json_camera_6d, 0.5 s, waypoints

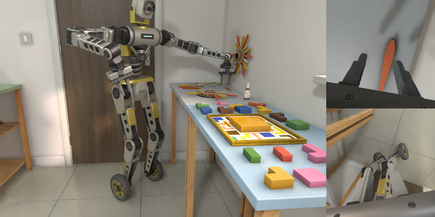R -180 -85 1114, 20 80 57, -82 45 -35, 28. L 500 -203 1839, -1 97 26, 100 2 -3, 48. Base. Camera 1145, 0 -97 -26
{"right": {"position": [-0.180, -0.085, 1.114], "rotation": [0.535, 0.394, -0.748, -0.820, 0.454, -0.347], "gripper": 0.028}, "left": {"position": [0.500, -0.203, 1.839], "rotation": [0.037, -0.255, 0.966, 0.999, 0.023, -0.032], "gripper": 0.048}, "base": [0.000, 0.000, 0.000]}

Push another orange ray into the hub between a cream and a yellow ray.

{"right": {"position": [-0.180, -0.085, 1.114], "rotation": [0.535, 0.394, -0.747, -0.820, 0.454, -0.348], "gripper": 0.028}, "left": {"position": [0.506, -0.198, 1.846], "rotation": [-0.017, -0.254, 0.967, 1.000, 0.001, 0.018], "gripper": 0.048}, "base": [0.000, 0.000, 0.000]}
